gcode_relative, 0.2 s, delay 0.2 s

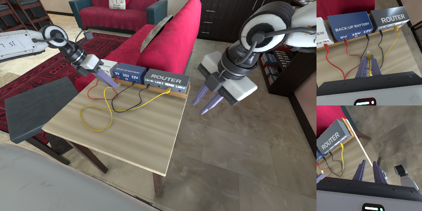R 463 4 157, 14 20 -97, -57 -79 -25, 29. L 504 391 97, 33 -35 -88, -20 -93 30, 14. Base. Camera 143 29 483, 62 24 -75, 37 -93 0

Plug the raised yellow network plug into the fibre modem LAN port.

T1 G91 G1 X-0.4 Y-8.8 Z0.3 A-2.2 B1.7 C0.0 S28.8
T2 G91 G1 X5.8 Y42.3 Z-4.8 A3.7 B-2.3 C3.3 S0.0
